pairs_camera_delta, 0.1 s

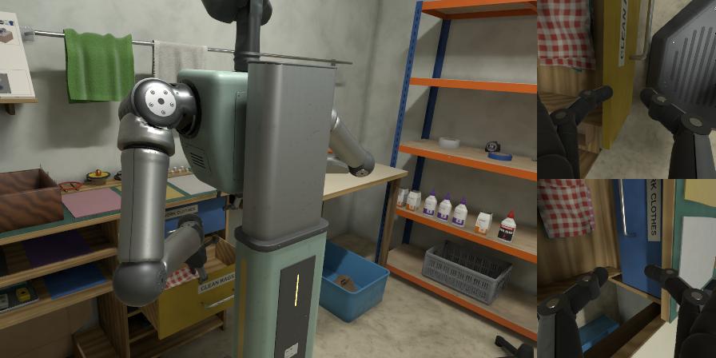R -179 85 1399, -64 55 53, -45 -83 32, 40, tips 0 -30 145, 23 102 129, 0 28 147, -23 103 129. L -239 322 1198, -4 78 62, 62 51 -60, 29, tips 0 24 145, 23 -101 131, 0 -23 147, -23 -101 131. Base. Camera 1286, 6 -96 -29

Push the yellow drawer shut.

R: position x=+3 y=-13 z=+2 rotation rx=+0.3 ry=+0.4 rz=+0.5 grip=+1 thumb thumb_x=+0 thumb_y=+0 thumb_z=+0 index index_x=+0 index_y=+0 index_z=+0 middle middle_x=+0 middle_y=+0 middle_z=+0 ring ring_x=+0 ring_y=+0 ring_z=+0 | L: position x=+7 y=+7 z=-9 rotation rx=-0.8 ry=+0.1 rz=-0.6 grip=-1 thumb thumb_x=+0 thumb_y=+0 thumb_z=+0 index index_x=+0 index_y=-2 index_z=-2 middle middle_x=+0 middle_y=+0 middle_z=+0 ring ring_x=+0 ring_y=-3 ring_z=-3 | base forward=+0 left=+0 turn_left=+0.0
